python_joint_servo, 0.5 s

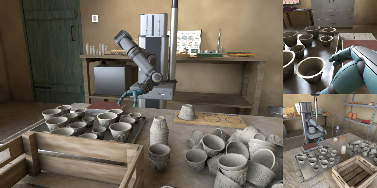R joints 38 54 59 129 66 -92 29, 468 -31 78, 73 -15 -67, -19 -98 0, 77, tips 12 -5 104, 18 84 105, 3 84 106. Torso joints 243. Base. Camera 1384 247 379, -95 -21 -25, -22 98 0
arm.servo_j([0.657, 0.943, 1.028, 2.258, 1.152, -1.608, 0.510])
arm.gripper.move(0.077)
arm.move_thumb(0.012, -0.005, 0.104)
arm.move_index(0.018, 0.084, 0.105)
arm.move_middle(0.003, 0.084, 0.106)
torso.move(0.243)
base.move(0.000, 0.000, 0.000)

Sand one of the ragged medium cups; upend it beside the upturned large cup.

arm.servo_j([0.569, 1.034, 0.921, 2.152, 1.136, -1.750, 0.734])
arm.move_index(0.018, 0.085, 0.105)
